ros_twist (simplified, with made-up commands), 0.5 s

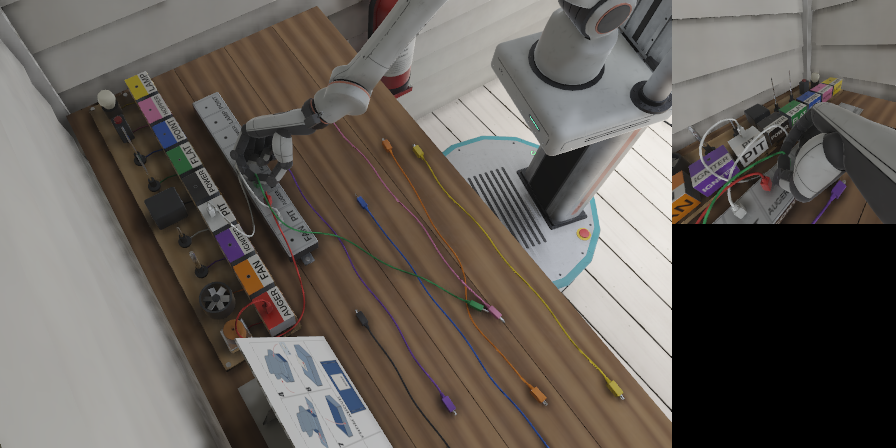R 817 26 61, 49 44 -75, 67 -74 0, 0, tips 25 56 154, 27 74 156, 9 62 96, -14 57 86, -30 57 77. Base. Camera 864 703 1119, -15 -44 -89, -94 34 0

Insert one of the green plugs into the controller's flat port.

twist: {linear: {x: 0.001, y: -0.002, z: -0.020}, angular: {x: 0.00, y: 0.00, z: 0.00}}
gripper: {position: 0.000}
thumb: {thumb_x: -0.003, thumb_y: -0.005, thumb_z: 0.003}
index: {index_x: -0.002, index_y: 0.005, index_z: 0.003}
middle: {middle_x: 0.000, middle_y: 0.002, middle_z: -0.011}
ring: {ring_x: -0.002, ring_y: 0.002, ring_z: -0.010}
little: {little_x: -0.001, little_y: 0.003, little_z: -0.008}
cmd_vel: {linear: {x: 0.000, y: 0.000}, angular: {z: 0.000}}
